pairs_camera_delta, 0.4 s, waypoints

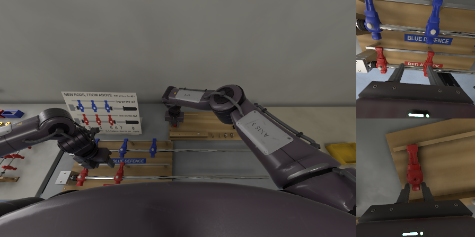R -22 45 804, 0 59 81, 100 8 -5, 31. L -329 208 545, 0 67 74, 100 0 0, 60. Base. Head 0 56. Camera 713, 0 -56 -83

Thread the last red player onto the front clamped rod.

R: position x=+1 y=+1 z=+2 rotation rx=+0.0 ry=+0.3 rz=+0.4 grip=-20 | L: position x=+0 y=+0 z=+0 | base forward=+0 left=+0 turn_left=+0.0 | head pan=+0.1 tilt=-0.1
